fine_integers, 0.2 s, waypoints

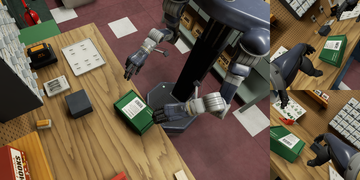R 433 -138 1042, 52 7 -85, 84 12 53, 80, tips 15 -1 124, 23 94 126, 6 94 125, -10 40 66, -21 39 60. L 486 138 1073, 15 -14 -98, -73 65 -20, 81, tips 15 1 124, 21 -94 126, 4 -95 126, -13 -95 122, -27 -95 107. Base. Camera 827 245 1899, -35 -32 -88, -73 68 5
43295,-13836,104199,17818,20459,5815,7993,1513,-108,12434,2345,9375,12565,591,9396,12496,-972,4000,6635,-2106,3881,5989,48569,13762,107347,-12449,27766,-2863,8052,1477,94,12407,2109,-9445,12574,402,-9470,12555,-1255,-9495,12183,-2738,-9457,10719,0,0,0

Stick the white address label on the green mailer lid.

43308,-13843,104182,17822,20458,5813,7960,1522,-98,12437,2341,9377,12556,585,9416,12497,-978,4005,6597,-2082,3874,5994,47759,17382,108808,-13836,27153,-2412,8057,1484,85,12409,2105,-9461,12571,409,-9463,12474,-1247,-9441,12160,-2740,-9500,10652,2,-5,-1
